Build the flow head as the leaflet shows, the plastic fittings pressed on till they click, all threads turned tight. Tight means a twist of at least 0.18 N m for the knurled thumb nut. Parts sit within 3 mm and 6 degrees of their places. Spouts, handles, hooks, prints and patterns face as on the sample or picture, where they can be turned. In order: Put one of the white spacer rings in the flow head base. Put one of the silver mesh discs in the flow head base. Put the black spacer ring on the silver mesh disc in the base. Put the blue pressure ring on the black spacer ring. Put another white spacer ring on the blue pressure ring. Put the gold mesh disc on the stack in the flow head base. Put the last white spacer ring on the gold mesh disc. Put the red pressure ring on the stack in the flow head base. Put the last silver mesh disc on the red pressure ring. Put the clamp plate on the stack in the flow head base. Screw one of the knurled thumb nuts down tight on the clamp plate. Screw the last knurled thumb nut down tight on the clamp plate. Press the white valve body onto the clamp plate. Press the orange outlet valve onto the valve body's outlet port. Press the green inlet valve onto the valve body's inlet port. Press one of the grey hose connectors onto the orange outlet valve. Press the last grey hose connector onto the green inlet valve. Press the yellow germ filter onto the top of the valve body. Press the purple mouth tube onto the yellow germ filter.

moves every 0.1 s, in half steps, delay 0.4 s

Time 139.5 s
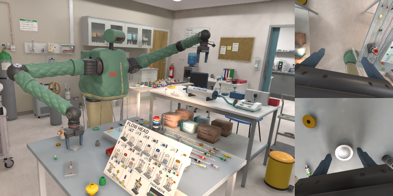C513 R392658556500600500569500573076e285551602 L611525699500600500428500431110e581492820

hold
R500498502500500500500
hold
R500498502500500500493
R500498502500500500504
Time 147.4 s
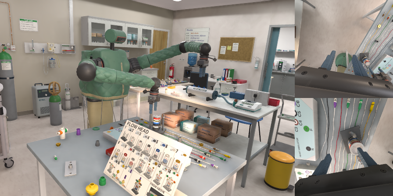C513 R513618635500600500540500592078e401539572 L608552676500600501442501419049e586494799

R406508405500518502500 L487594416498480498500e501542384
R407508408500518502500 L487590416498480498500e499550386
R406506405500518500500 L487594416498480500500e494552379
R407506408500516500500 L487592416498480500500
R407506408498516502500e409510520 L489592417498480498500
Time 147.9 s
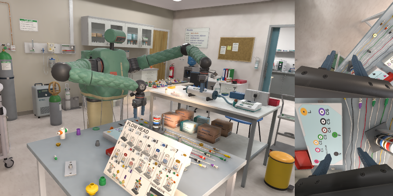C513 R486620607501600500556499583078e366541570 L605581650499600501461501408049e588500774

R407508408498518502500e421510522 L489594417498478500500
R411508408500518500500e427506523 L490592419498478500500
R414510405500518500500e435508523 L491594417500480500500
R416514405500518500500e452510520 L490590419500480498500
R418520404500518502500e458512517 L490592419498480498500
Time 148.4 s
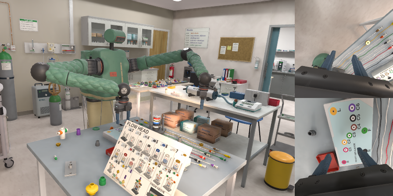C513 R460623581500600500569500572078e336543575 L601606626500600501479501402049e585511747

R423522400498518502500e469512513 L492586421498480500500
R427526399498518500500e482510509 L493578430498482500500
R431528400498516500500 L494564444498486498500
R434530396498516500500 L495544460498490498500
R438534395498518500500 L496528475498492500500
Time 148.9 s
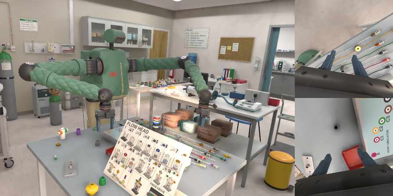C513 R437627555500600501580499560078e315545582 L598632603500600501499501400049e577529721

R442538396498518502500 L498510489
R445538398500516502500e538508481 L502500500
R454536408498514500500
R463528424498512500500
R471520446498510500500
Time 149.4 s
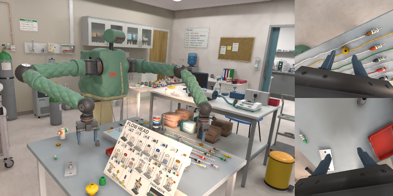C513 R419636529501600501588499547078e309548585 L597648589500600501511501401049e568546704

R482512464498506500500
R491504484
L499496504
hold
hold
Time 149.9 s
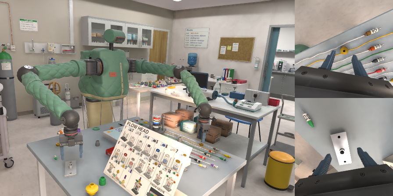C513 R405646503500600501594499534078e313550583 L597649588500600500512500401049e567546704

hold
hold
R501496504
R503494507
hold
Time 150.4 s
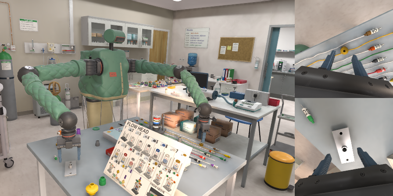C513 R404647501501600500594500533078e314550583 L597649588500600500512500401049e567546704

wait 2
R500510502500502500493 L502508502500500500493
R502528502 L504520503
R502540502 L504530503
R500544502 L504530503e471546470
R500534502 L501524504e471540468
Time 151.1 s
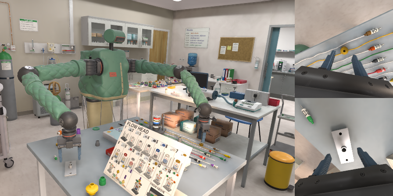C513 R405647501501600500594500533078e314550583 L597649588500600500512500401049e567546704

R499522504 L499514504
R499506504
L499498506
R499494504500500502475 L501496504498500498477
hold
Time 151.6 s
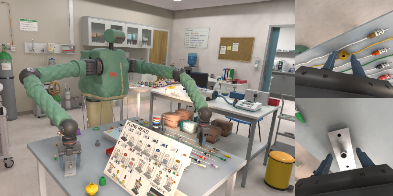C513 R405657501500600500595500532071e317553582 L597656588500600500512500401042e565551702

R500496502500500500500 L500496502500500500500
L499496504
hold
hold
L499496504500500500491
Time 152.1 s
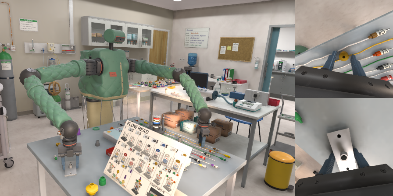C513 R405659501500600500595500533055e318553581 L597658588501600500511500401034e565552702

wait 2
R499480504 L499482504
R503460507 L499464506
R510440524500496500500 L497444518500498500500
R521430551500492500500 L494434533500496500500e513466517
R534430579500486500500 L492428555500490500500e524450537
R544436604500482500500 L488430575500484500500e531444551
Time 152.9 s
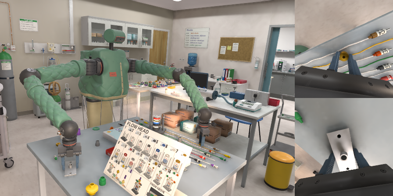C513 R405659501500600500595500533055e317553581 L597658588500600500512500401025e566551702

R550444615500480500500 L484438587500482502500e539460566
R552446613502482500500e505488497 L484440585500484502500e538474570
R558450616502482500500e516488491 L484442587502484500500
R562452615502482500500e523490488 L484442587502486500500
R567458614502482500500e533496484 L484446578500488500500
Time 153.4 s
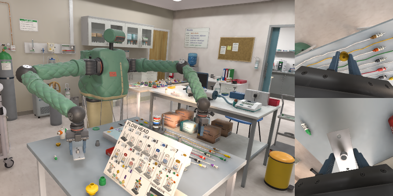C513 R411644513500600500592500540055e310549585 L596643596501600500517500401025e575534715

R573462611502482500500e545492478 L487452571500488502500
R578468608500482500500e560494470 L490466553502490502500
R584470605500482500500e573490467 L495476538502494500500
R587476603502482500500e584490465 L496488520
R589478600502482500500e592494464 L499494508500498500500
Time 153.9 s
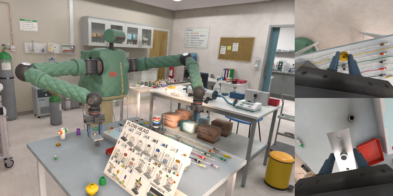C513 R426630543500600500584500555055e309546585 L592627619501600500531499405025e584520739

R592480598500482500500e604492464
R596480599500482500500e612492466 L500494502
R594482599500482498500e617494471
R596482599500482498500e627494474
R596478597500482500500e630492479 Le501518484
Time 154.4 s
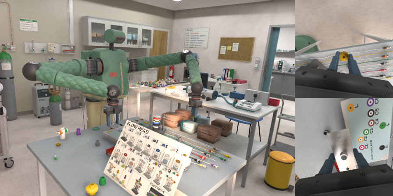C513 R451623574500600500572500569055e326543578 L590621629500600500537500407025e586515746

R594484597500482500500e637496486
R596486597500482500500e638500493
R598480597500482498500e636496499
R596482599500482498500e641496508
R594484599500482500500e642498514
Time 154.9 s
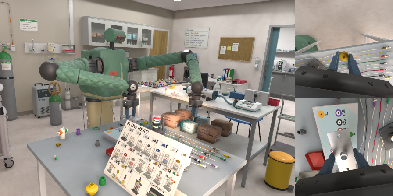C513 R474619597500600500561500580055e356539570 L590620629500600500537500407025e586515747

R594484599500482500500e642502522
R592484594500482500500e633506527
R579500582500484500500e617510530
R561510564500488498500
R532522536500492498500
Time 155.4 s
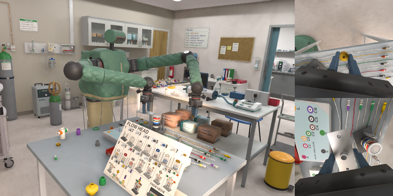C513 R503616625500600500545501589055e391537571 L590621629500600500537500407025e586516747

R508530512
R496520499
hold
hold
hold
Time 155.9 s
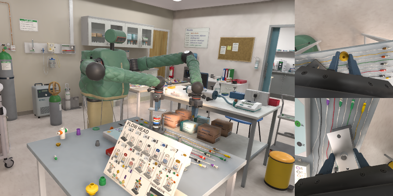C513 R522617644500600499533501594055e418538577 L590621629500600500537500407025e586516747

hold
hold
R494498499 L496494501
R494498497
hold
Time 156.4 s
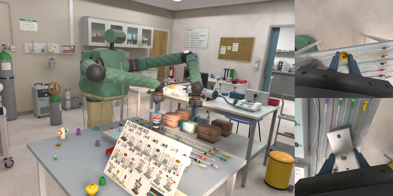C513 R522620644500600500533500595055e418540577 L590621629500600500537500407025e586516747

R496496499
hold
hold
R498498502
R495502503
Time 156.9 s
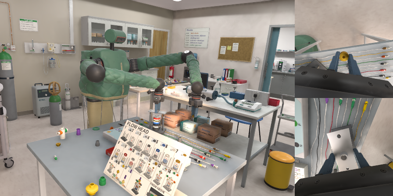C513 R522620644500600500533500595055e418540577 L590621629500600500537500407025e587515747

R495504505
R495506505
R497506504
R498506500
R498506500
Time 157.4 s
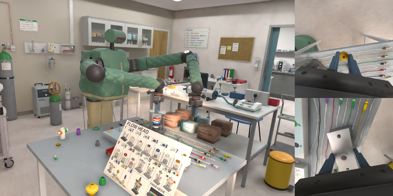C513 R522621644500600500533500595055e418541577 L590621629500600500537500407025e586515747

R498508500
R498508502
R496506501
R496506501
R496508499
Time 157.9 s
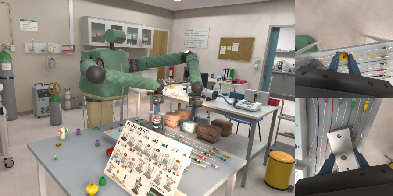C513 R522623644500600500533500595055e418542577 L590621629500600500537500407025e586515747

R498508500
R498508502
R498504502
hold
R498498500
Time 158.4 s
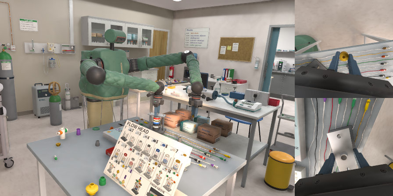C513 R522627644500600500533500595055e418544577 L590621629500600500537500407025e586515747

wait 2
R496498501500500500516 L483494503500494500500
R496496501 L466494506500488500500
R496480501 L445492510500480500500e493492482
R496462499500498500500 L426490513500472500500e498504489
R483442493500494500500 L412488516500466500500e503518494
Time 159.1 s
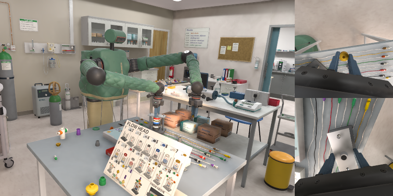C513 R522628644500600500533500595055e419545577 L590621629500600500537500407025e586515747

R464436483500486500500 L403490519500462500500
R429458465500474500500e427480478 L401488520500460500500
R394494446500462500479e391500472 L399490518500460500500
R379514437500460500500e375514473 L397490516500462500500
R383520440500464500500e374518479 L401490516502464502500e480474464
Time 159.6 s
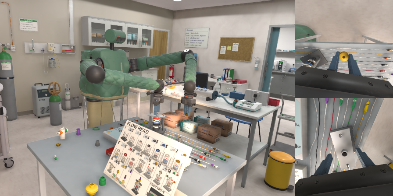C513 R520621644500600500531500595071e416541576 L575619632500600500556500417025e586513749

R405520452500472500500e399516487 L424490515502470502500e453424445
R431516467500480502500e426514494 L445496510502480502500e415376419
R446510474500484502500e443510498 L464494510500486500500e390362411
R446510474500484500500e441510499 L472492511498486498500e393388419
R425514464500478500500e416512501 L472490511500484498500e409422432
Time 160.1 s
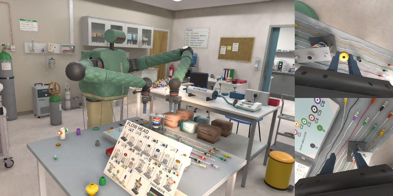C513 R495619630501600500500500600050e387539570 L548617637501600500582500442025e583505746

R401520451500472502500e385514507 L472492509502486502500e438460450
R385524442500468500500e365516516 L479492504e475492471
R384524444500466500500e363516524 L491496504e503512486
R385524442500464502500e364516534 Le510518492
R387524443498466502500e371516539
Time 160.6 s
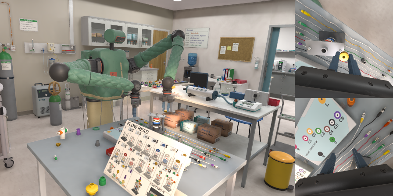C513 R479623622501600500484500599050e364541570 L538617639500600500589500455025e556471728

R383524442498466500500e367516549
R383524442500466500500e374514554
R379526439500464502500e379516561
R383522440500464502500e391514563
R385522442500466500500e400510567
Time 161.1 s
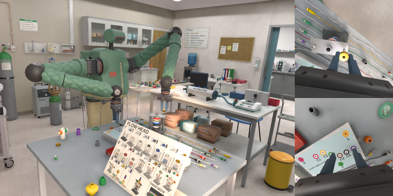C513 R445631605500600500451500587050e325545578 L534616640499600501591501459025e552468725

R383524440500466500500
R385524442498466502500
R383524442498464502500
R383524442500466502500
R387522443500466500500e446506559
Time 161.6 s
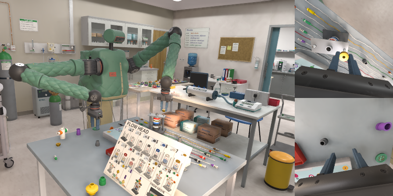C513 R412638588501600501426500567050e291548597 L534616639499600501591501459025e553468725

R396520448498468500500e456508553
R405518452498472500500
R431512465500480502500
R451508477500486502500
R476502487
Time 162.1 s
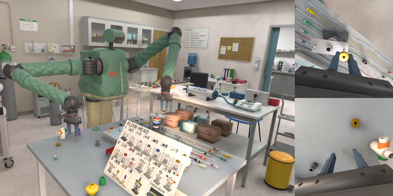C513 R381645572500600501409500540050e269550618 L534616640499600501591501459025e553469726

R490500498498496500500
hold
hold
hold
R500496502
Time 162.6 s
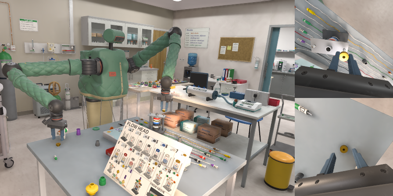C513 R363649563500600500403500524050e262550627 L534616639499600501591501459025e553469725

R502496502
R503494505
hold
hold
hold
hold
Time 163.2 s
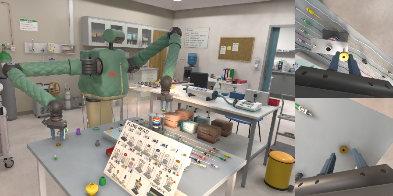C513 R363649563500600500403501523050e262550627 L534616639499600501591501459025e553469725

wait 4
L503496507
hold
hold
hold
L500498502500506500500
L500498502500516500500
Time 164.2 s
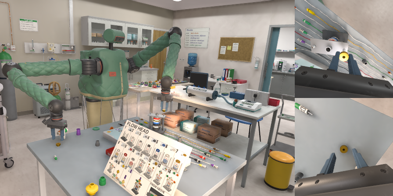C513 R363649563500600500403501523050e262550627 L535616640499600501591501459025e553469726

L500500502498526500500
L499500504498534500500
L499500504498538500500
L500498502500538500500
L500498502500530500500
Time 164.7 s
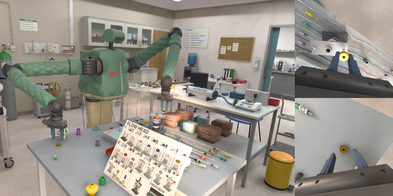C513 R363649563500600500403501523050e262550627 L535616640499600501588501452025e554469726

L500498502498520500500e518528499
hold
L499498504500502500500
L499496504
hold
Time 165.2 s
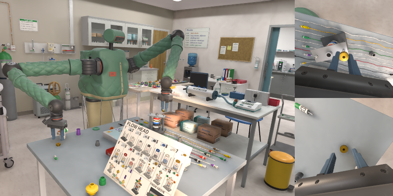C513 R364649563500600500403500523050e262550627 L535617640500600500570501429025e559474729

L501498504
L501508504e512526490
L499518504e518538489
L499520504e520540489
L500516502e520538491
L500510502e520536493
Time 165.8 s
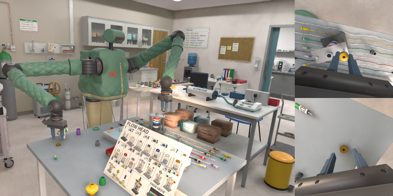C513 R363649563500600500403501523050e262551627 L534617640500600500567500425025e561475730

L501510504e518536493
L499510504e518536493
L500512502e516536493
L499508504e510528492
hold
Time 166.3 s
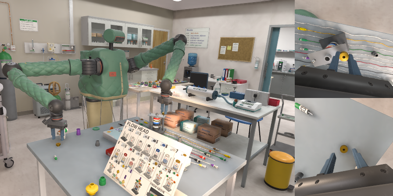C513 R364649563500600500403500523050e262551627 L534622640500600500567500426025e566483730

hold
hold
L498498502500546500500e551578524
L498498502500590500500e584636550
L501500504499604504500
L499498504499606504500
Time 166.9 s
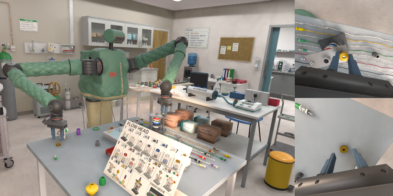C513 R364649563500600500403500523050e262551627 L535624640500600500567500425025e569487731

L497498504500606500500
L497498504500608500500e511534498
L497498504500610500500
L499498504500608500500e505524495
L499498504500606500500
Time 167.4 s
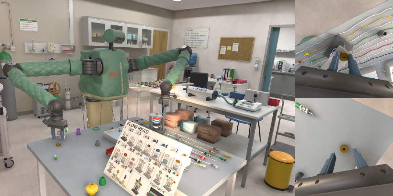C513 R364649563500600500403500523050e262551628 L535624640500600500502500400025e581506740

L499498504500610500500e503524492
L499498504500608500500
L499498504500608500500e503518494
L499498504500606500500
L499498504500606500500e503518494
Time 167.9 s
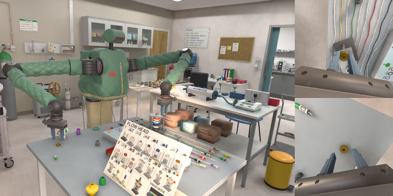C513 R363649563500600500403500523050e262551627 L535624640500600500417500445025e584513742

L499498504500608500500
L499498504500600500500e501518492
L499498504500578500500
L499498504500552500500
L499498504500538500500
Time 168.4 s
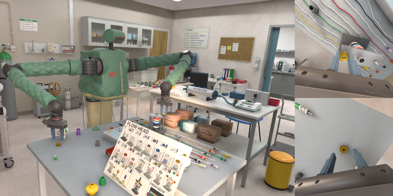C513 R363649563500600500403501523050e262551627 L535624640500600500409500541025e586516744

L499498504500536500500e498506489
L499498504500534500500
L499498504500540500500
L499498504500564500500e500516490
L499498504500592500500e500516490
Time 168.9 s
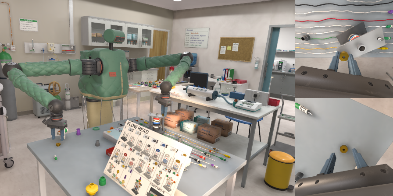C513 R363649563500600500403501523050e262551627 L535624640500600500452500588025e586519744

L499498504500604500500e500516490
L499498504500606500500
L499498504500608500500e501516494
L499498504500608500500e499512492
L499498504500608500500
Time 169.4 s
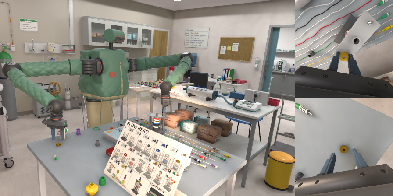C513 R363649563500600500403501523050e262550627 L535624640500600500504500600025e587520745

L499498504500606500500e501514494
L499498504500608500500
L499498504500598500500e499512492
L499498504500560500500
L499498504500524500500
